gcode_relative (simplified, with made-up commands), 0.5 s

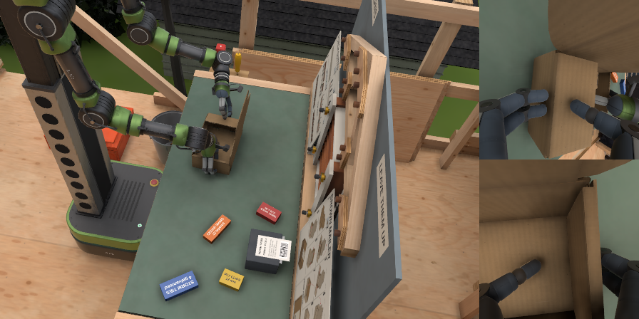R 527 -131 25, 24 -7 -97, -7 -100 6, 48, tips 0 -33 130, 12 32 130, -12 32 131. L 535 60 96, 27 -61 -74, -5 -78 62, 29, tips 0 23 129, 12 -23 130, -12 -23 131. Base. Camera 703 -1162 1472, -5 60 -80, 98 16 6

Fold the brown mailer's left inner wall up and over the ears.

T1 G91 G1 X0.0 Y0.0 Z0.0 A0.0 B0.0 C0.0 S33.3
T1 M100 (index) 0.0 -0.8 1.0
T2 G91 G1 X0.1 Y-1.7 Z-17.9 A17.9 B-0.7 C-0.2 S30.7
T2 M100 (thumb) 0.0 1.6 0.1
